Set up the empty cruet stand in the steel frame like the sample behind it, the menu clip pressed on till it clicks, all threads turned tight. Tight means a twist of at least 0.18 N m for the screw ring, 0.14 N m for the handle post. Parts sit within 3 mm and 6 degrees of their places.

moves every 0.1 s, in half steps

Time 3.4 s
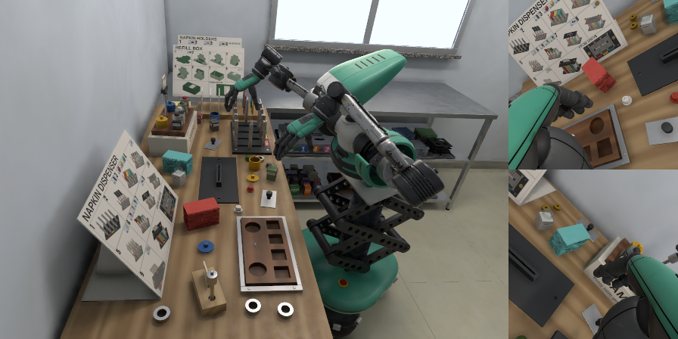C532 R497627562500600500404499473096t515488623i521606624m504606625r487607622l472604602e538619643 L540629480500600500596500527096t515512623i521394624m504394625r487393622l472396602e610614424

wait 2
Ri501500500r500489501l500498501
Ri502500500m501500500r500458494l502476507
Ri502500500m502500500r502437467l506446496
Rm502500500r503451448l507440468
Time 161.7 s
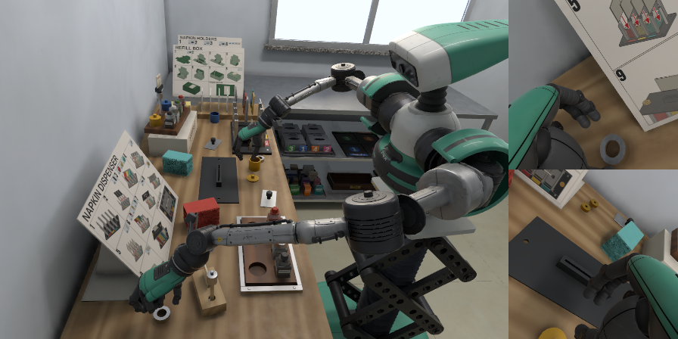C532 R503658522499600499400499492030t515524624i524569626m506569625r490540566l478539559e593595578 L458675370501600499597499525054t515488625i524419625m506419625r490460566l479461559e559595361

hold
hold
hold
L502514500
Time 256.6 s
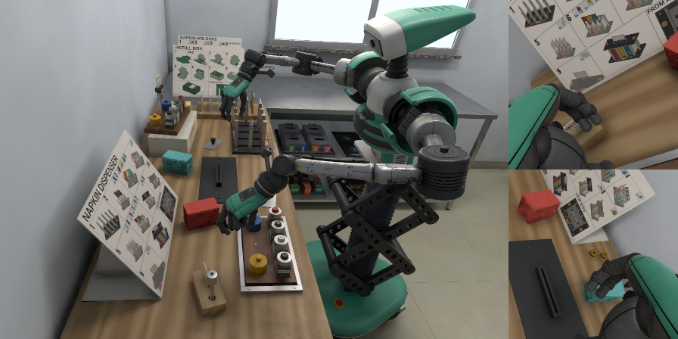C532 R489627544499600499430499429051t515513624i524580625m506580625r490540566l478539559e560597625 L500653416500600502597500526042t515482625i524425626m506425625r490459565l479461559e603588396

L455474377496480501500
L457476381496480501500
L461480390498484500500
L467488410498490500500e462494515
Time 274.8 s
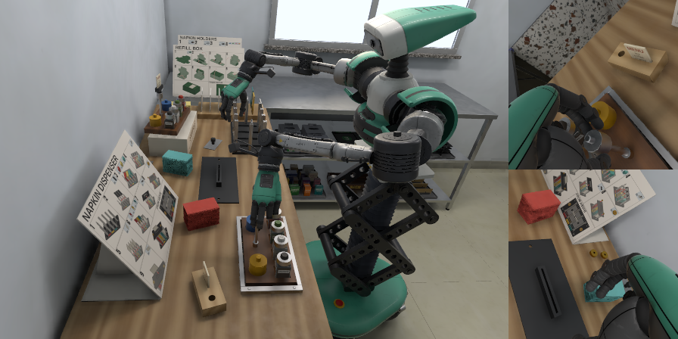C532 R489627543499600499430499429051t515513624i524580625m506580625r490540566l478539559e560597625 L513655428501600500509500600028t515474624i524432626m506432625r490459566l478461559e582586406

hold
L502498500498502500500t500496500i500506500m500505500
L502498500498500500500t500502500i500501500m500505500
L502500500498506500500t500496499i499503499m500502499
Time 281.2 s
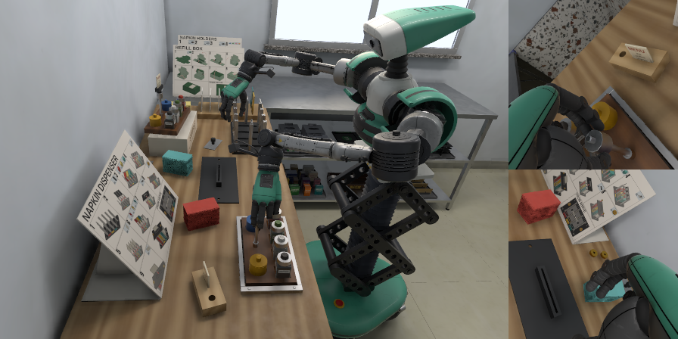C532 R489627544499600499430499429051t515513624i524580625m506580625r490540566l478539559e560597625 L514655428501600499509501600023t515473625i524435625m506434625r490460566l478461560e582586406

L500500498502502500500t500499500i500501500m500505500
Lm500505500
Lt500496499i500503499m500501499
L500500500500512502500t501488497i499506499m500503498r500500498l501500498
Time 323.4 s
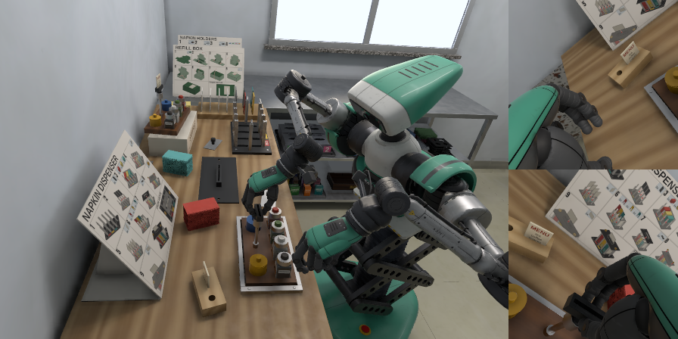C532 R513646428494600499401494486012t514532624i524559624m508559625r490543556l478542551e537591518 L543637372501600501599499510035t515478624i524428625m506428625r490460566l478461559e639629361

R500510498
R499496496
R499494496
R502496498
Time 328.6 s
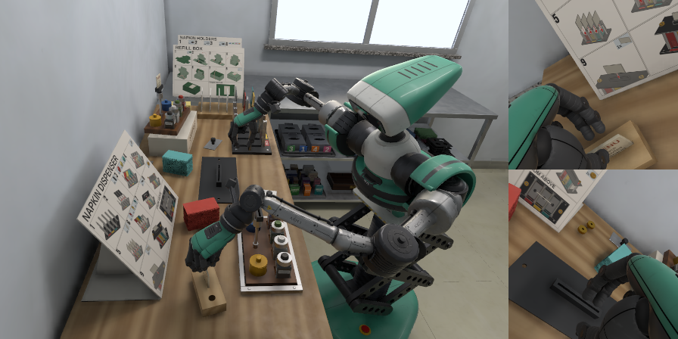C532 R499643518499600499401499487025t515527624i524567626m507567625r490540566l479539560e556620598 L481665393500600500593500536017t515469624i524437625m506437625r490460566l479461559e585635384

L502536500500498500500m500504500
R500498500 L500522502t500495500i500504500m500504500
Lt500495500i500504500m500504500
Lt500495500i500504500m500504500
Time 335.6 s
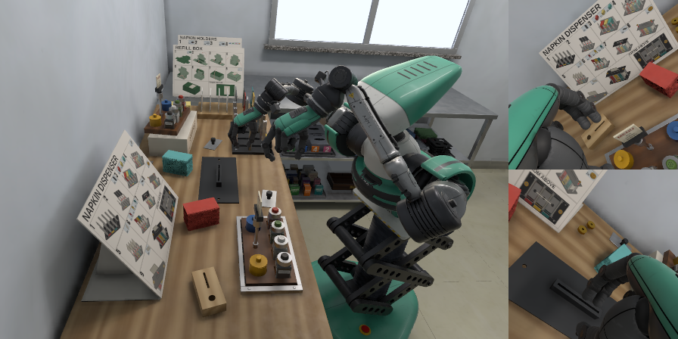C532 R499642518499600499401499487025t515527624i524567626m507567625r490540566l479539560e556620597 L526603429500600500599500512050t515486625i524421626m506421625r490459566l478461560e595604380

hold
hold
hold
hold
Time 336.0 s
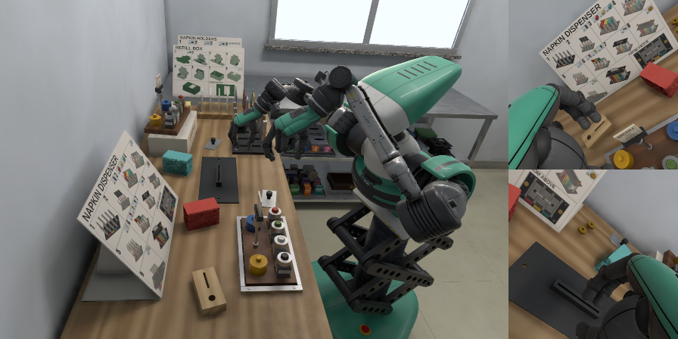C532 R499643518499600499401499487025t515527624i524567626m507567625r490540566l479539560e556620597 L526603429500600500599500512050t515486625i524421626m506421625r490459566l478461560e595604380

hold
hold
hold
hold
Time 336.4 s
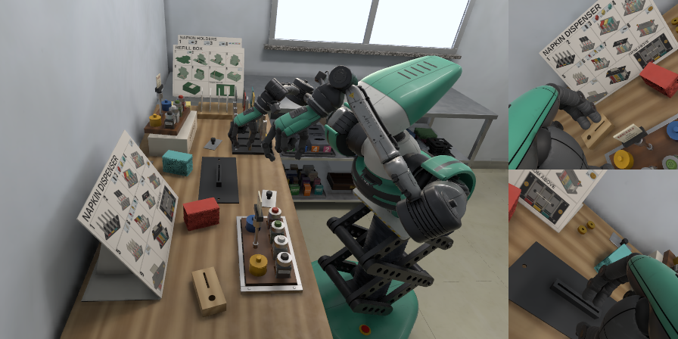C532 R499642518499600499401499487025t515527624i524567626m507567625r490540566l479539560e556620597 L526603429500600500599500512050t515486625i524421626m506421625r490459566l478461560e595605380

done
